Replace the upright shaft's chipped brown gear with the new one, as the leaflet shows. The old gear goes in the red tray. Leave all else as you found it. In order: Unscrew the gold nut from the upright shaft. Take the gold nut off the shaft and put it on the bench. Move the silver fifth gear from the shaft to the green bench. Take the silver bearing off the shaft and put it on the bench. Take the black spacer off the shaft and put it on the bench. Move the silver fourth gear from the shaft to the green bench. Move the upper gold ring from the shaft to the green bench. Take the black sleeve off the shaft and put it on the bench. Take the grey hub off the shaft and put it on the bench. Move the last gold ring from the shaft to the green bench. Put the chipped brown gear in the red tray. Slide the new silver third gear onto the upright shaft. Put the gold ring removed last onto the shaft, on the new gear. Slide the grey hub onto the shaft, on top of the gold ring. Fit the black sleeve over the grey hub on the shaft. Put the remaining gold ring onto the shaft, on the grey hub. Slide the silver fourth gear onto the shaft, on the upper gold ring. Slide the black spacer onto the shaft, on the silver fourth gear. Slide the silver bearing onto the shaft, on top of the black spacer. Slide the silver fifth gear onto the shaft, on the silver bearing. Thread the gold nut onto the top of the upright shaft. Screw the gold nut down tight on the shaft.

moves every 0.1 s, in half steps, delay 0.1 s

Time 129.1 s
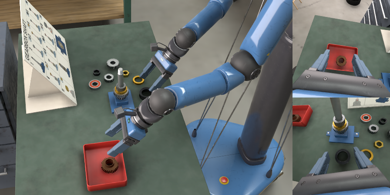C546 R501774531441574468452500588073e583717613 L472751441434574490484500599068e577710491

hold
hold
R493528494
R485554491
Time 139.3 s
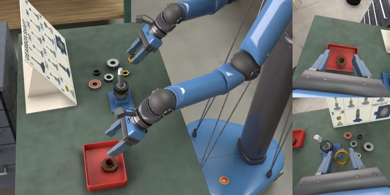C546 R484748541436574480470500596047e579717610 L471751441434574490484500599068e577710491

R468448440
R467458436
R467468436
R473486446
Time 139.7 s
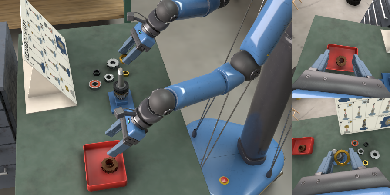C546 R476737526436574481471500596047e566713595 L471751441434574489484500599068e577710491

R482502462
R490512482
R498516496
R501512502
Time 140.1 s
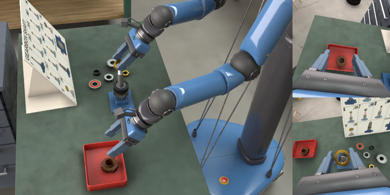C546 R473739521436574480471500596047e563711591 L471751441434574490484500599068e577710491

hold
hold
hold
R502512499
R502524499
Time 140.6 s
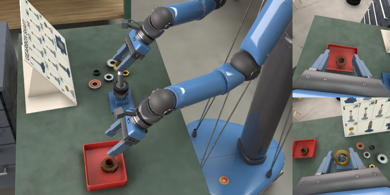C546 R473740521436574480470500596047e563711591 L471751441434574490484500599068e577710491

R501532502
R501538502
R501552502
R500564500
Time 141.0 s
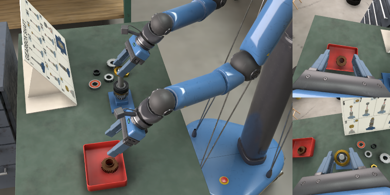C546 R473748521436574480470500596047e564712592 L472751441434574490484500599068e577710491

R502560499
R502546499
R503532501
R501520502
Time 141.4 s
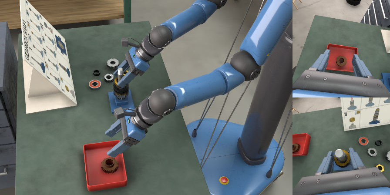C546 R474759521436574480470500596047e564712592 L471751441434574490484500599068e577710491

R501510502
hold
hold
R500502500500500500514
hold
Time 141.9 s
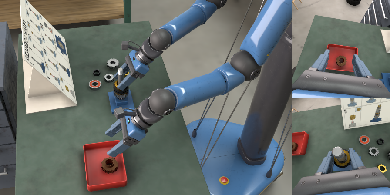C546 R474762521436574480470500596047e564712592 L472751441434574490484500599068e577710491

hold
hold
hold
hold
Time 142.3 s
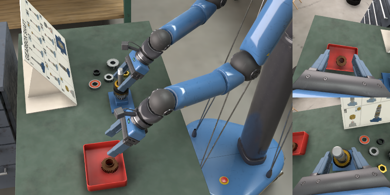C546 R473762521436574480470500596061e564712592 L471751441434574490484500599068e577710491

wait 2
R518488506
R535478511500500500508
R548472517
R551470524
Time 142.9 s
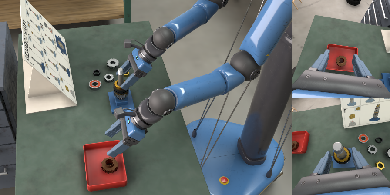C546 R479759522436574480470500596061e569714596 L471751441434574490484500599068e577710491

R531484548500504500500
R502500571500508500500
R478512583500510500500
R468518585500510500500
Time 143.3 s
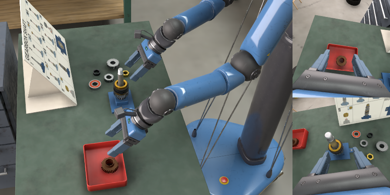C546 R483757534435574482474500597069e575716605 L472751441434574490484500599068e577710491

R464522585500510500500
R463524583500510500500
R462526581502508499500
R462528581500508500500
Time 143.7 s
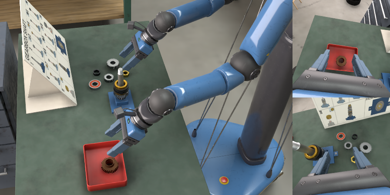C546 R475762553434574487481501598069e577717610 L471751441434574490484500599068e577710491

R462532579501510502500
R462534575501510502500
R468532557500510500500
R478528535502508499500
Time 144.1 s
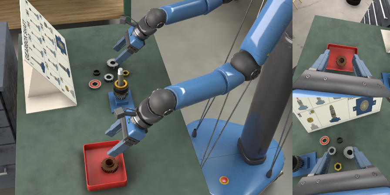C546 R467769570434574491488501599069e576717611 L472751441434574490484500599068e577710491

R487516516503506501500
R497504503
hold
hold
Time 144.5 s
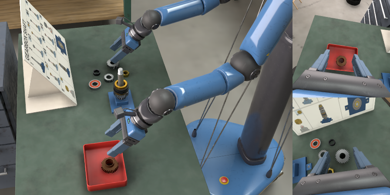C546 R465772573433574494491500600069e575717611 L471751441434574490484500599068e577710491

R491528499
R484554498
R487548499
R496530500
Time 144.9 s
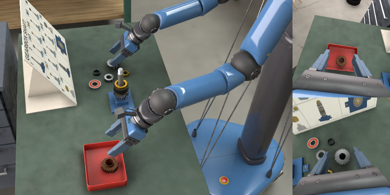C546 R463780573433574495491499600069e571716609 L472751441434574490484500599068e577710491

R500516500
hold
hold
R503498501498500501474
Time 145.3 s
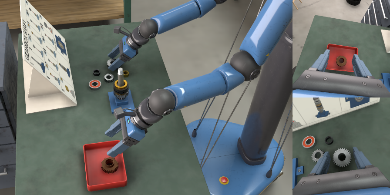C546 R462783573433574495491499600069e570716609 L471751441434574490484500599068e577710491

hold
hold
R498502501
hold
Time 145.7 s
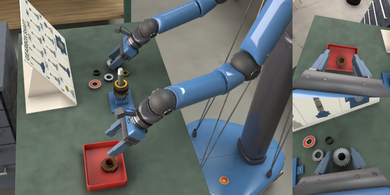C546 R462783573433574494491500600053e571716609 L472751441434574490484500599068e577710491

hold
hold
hold
R500478500
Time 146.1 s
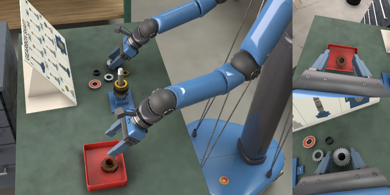C546 R462783573433574494491500600053e571716609 L472751441434574490484500599068e577710491

R501454497
R504432479500496500500
R511420459500494500500
R515414442500492500500
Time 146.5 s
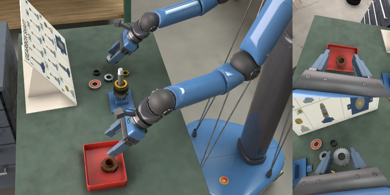C546 R463770568433574493489500599053e573716610 L471751441434574490484500599068e577710491

R515418433500492500500
R515422427500492500500
R516426424500492500500
R516428424500492500500
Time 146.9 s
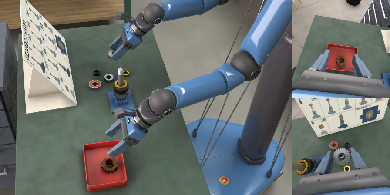C546 R467755555434574489484500599053e572716607 L472751441434574490484500599068e577710491

R518428423500492500500
R519430421498492501500
R520436420498492501500
R522442417500492500500
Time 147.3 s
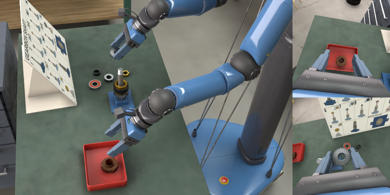C546 R471738536435574485477500597053e566713598 L471751441434574490484500599068e577710491

R520454418500492500500
R514484435500492500500
R510512461500492500500
R506520482
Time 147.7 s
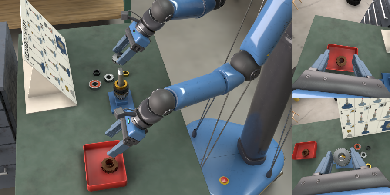C546 R474734521436574481472499596053e563711590 L471751441434574490484500599068e577710491

R501520497
hold
R501502502
hold
